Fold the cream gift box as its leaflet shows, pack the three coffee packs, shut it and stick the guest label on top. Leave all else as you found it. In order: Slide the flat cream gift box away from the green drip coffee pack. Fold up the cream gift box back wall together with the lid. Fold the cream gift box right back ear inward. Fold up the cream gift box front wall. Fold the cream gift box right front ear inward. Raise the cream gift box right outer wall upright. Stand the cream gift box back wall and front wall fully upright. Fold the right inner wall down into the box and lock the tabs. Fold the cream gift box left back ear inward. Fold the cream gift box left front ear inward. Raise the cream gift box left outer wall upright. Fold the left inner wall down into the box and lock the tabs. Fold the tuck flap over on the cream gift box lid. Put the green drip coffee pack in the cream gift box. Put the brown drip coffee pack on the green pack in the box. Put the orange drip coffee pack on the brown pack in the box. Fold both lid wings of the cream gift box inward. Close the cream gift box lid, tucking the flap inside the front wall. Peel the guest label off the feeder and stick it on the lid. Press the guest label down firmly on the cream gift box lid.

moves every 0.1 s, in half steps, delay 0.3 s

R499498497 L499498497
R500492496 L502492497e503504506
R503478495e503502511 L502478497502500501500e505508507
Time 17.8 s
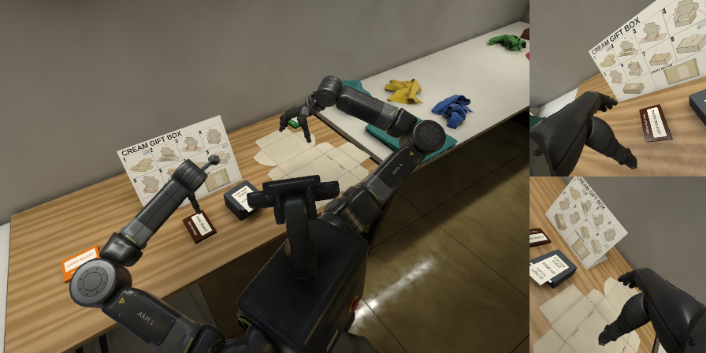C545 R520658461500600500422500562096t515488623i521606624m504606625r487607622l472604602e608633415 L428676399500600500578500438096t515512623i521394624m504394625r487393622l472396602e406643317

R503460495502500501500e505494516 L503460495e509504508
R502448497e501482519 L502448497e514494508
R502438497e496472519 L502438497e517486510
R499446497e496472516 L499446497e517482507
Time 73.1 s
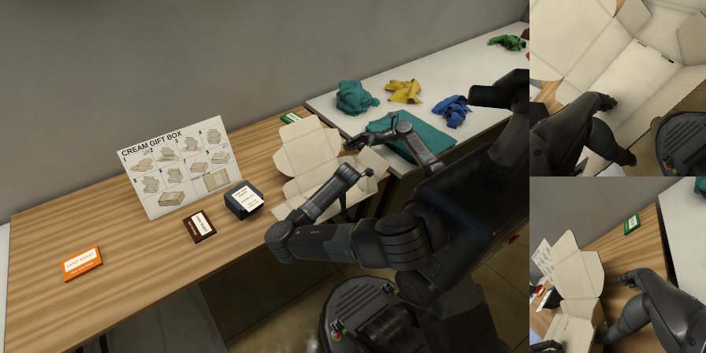C545 R591712499424528441448529580096t514488623i521605624m504606625r487607621l472605602e663703434 L560723425511594469534467412096t515509623i521394624m504396625r488394622l472396602e506680364

R450492458493494508500e503508486
R463490452502494508500e519514479
R488488445505494507500t501500500e525520468
R506490441503494506500e528522458
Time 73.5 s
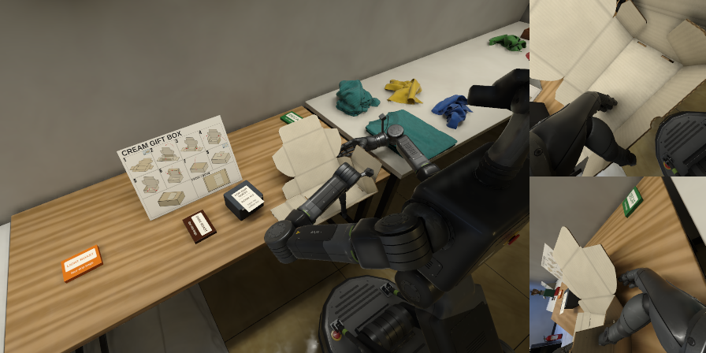C545 R580711491424509435445546570096t515488623i521605624m504606625r487607621l472605602e658704432 L560723425511594469534467412096t515508623i521394624m504396625r488394622l472396602e506680364

R515490444503496506500t500501500 Lt500499500m501475494
R517492450504498505500 Lt500502500
R514494460t499502500 Lt500504500
R509496468502500504500t499502500
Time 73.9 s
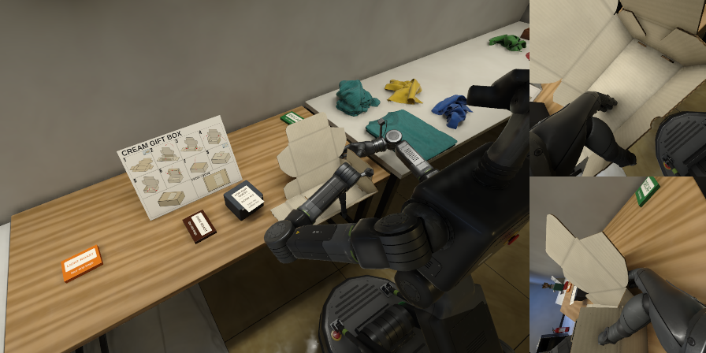C545 R578709481426507433441541569096t516488623i521606624m504606625r487607621l472605602e662707426 L560723425511594469534467412096t515508623i521394624m504396625r488394622l472396602e506680364

R504498481t499503501
Rt499503501r500497501
Rt499502500r500496502l500498501 Lm502475494
Rr500495502l500497502
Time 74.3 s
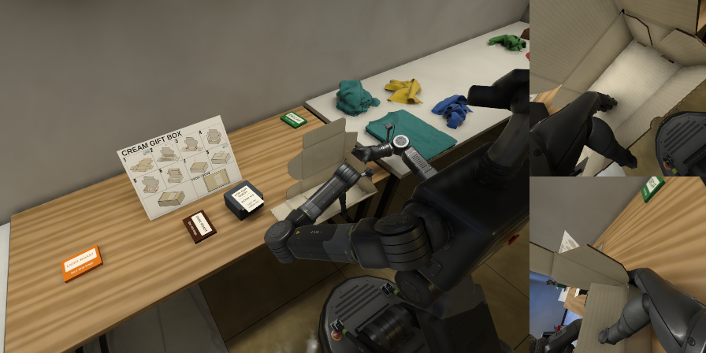C545 R582707472426506433439537570096t516490623i521606624m504607625r487610620l472606601e667710418 L560723425511594469534467412096t515513623i521394624m504396625r488394622l472396602e506680364

Rt499501500 Lt500498501
Rm500498500r500494502
Rr501493502l500496503 Lt500497501
hold
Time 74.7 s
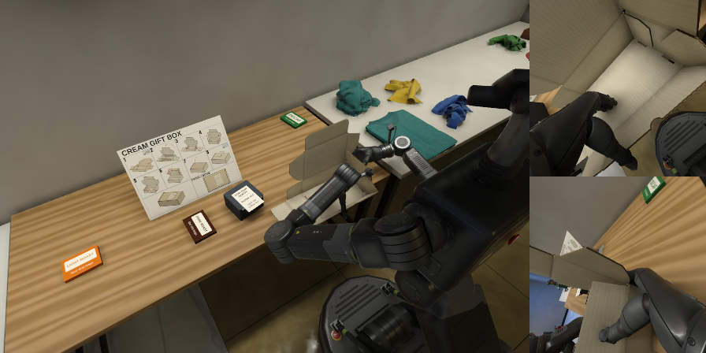C545 R582707471426506433439536570096t516492623i521606624m504607625r487610621l472607601e667710418 L560723425511594469534467412096t515514622i521394624m504396625r488394622l472396602e506680364

Rm501499500r500493502l500495503 Lt500496501
hold
Rr500493502
Rm499500500l500495503
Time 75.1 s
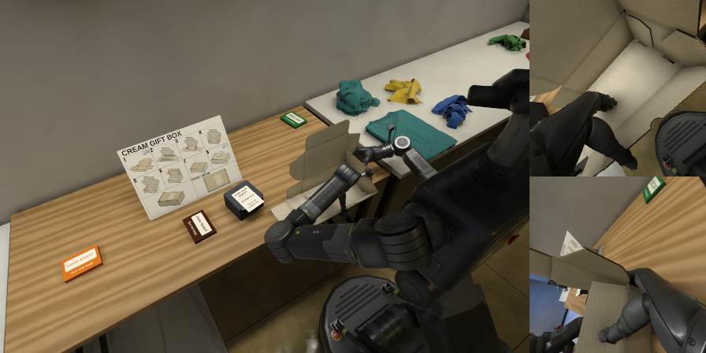C545 R582707471426507433439536570096t516491623i521606624m504606625r488609621l472606601e667710418 L560723425511594469534467412096t515513623i521394624m504396625r488394622l472396602e506680364

Rt498501500r501493501
Rr501493501
Rm500501500 Lt501499500
Rr500493502 Lm502476494
Lt501500500
Rl499495503
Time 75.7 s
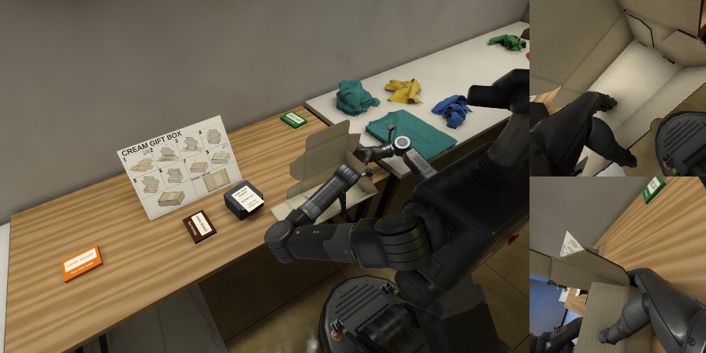C545 R582707471426507433439536571096t516490623i521606624m504606625r488607621l472605602e667710418 L560723425511594469534467412096t515511623i521394624m504396625r488394622l472396602e506680364

hold
Rr501494502 Lt500499500m501475495
Rl500496502
Lt500498500
Lt499500500
Lt499501500
Rl500498501 Lt499502500
Rr500496501 Lt500501500
Rl499499501 Lm501474494
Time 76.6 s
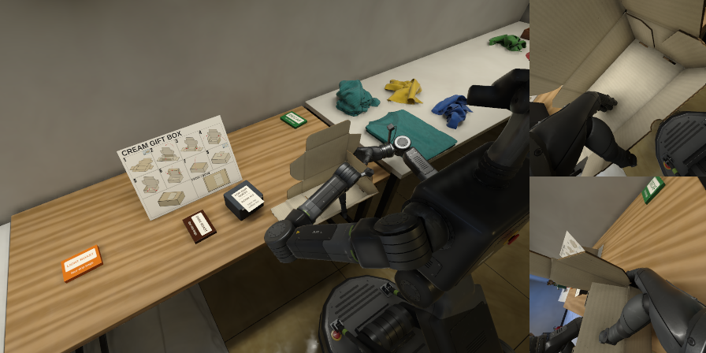C545 R582707471426507433439536571096t515490623i521606624m504607625r487606622l472604603e667710418 L560723425511594469534467412096t515512623i521394624m504397625r488394622l472396602e506680364

Rr500497500
Lt503485502
Lt505473503
Rl500498501 Lt505463503
Rt500502500r501497501 Lt503466501
Lt502467499
Lt502468493
Rt500501501 Lt502469490
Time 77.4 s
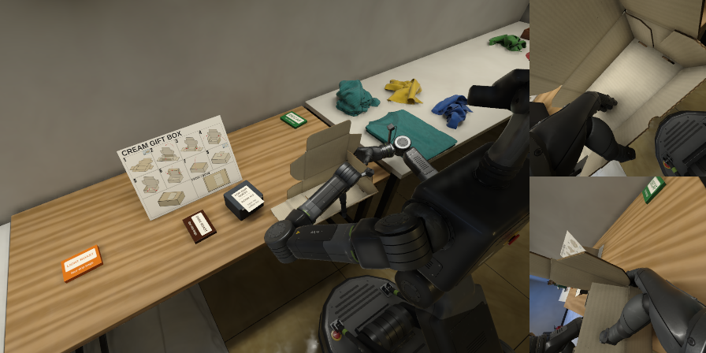C545 R582707471426507433439536571096t514490623i521606624m504607625r488606621l472605602e667710418 L560722424511594468533466412088t518497625i521394624m504394625r488394622l472396602e506680364

Rr500497501 Lt502471489
Lt502473487
hold
Rt500502500 Lt498506502
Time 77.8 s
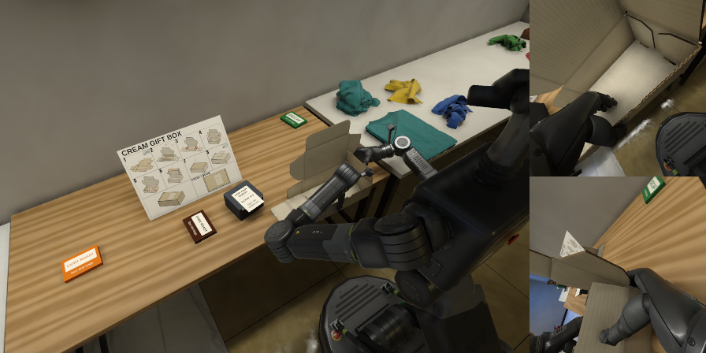C545 R582707471426507433439536571096t515490622i521606624m504607625r488606621l472604602e667710418 L560723425511595469534467412051t520457622i521394624m503389623r488394622l472396602e506680363

Rt500501500r499497502l500498501 Lt498512504
Lt498514504
Lt499507502
Rl499499500 Lt500498500
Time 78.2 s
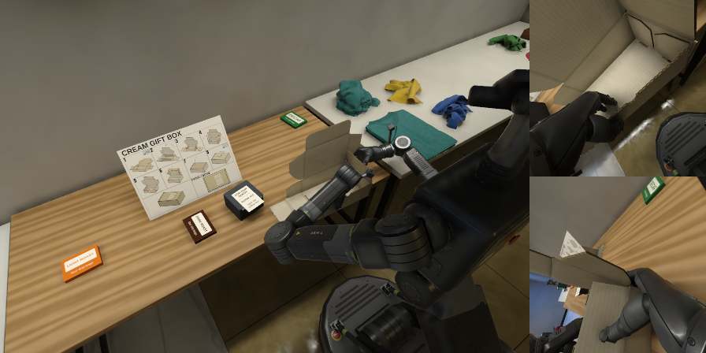C545 R582707471426507433439536571096t515491623i521606624m504607625r488607621l472604602e667710418 L560723425511595470534468411049t518452621i521394624m503382622r488394622l472396602e506680363

Rr500498500 Lt501494499
hold
Rl499500500 Lt500497499
Lt500498499
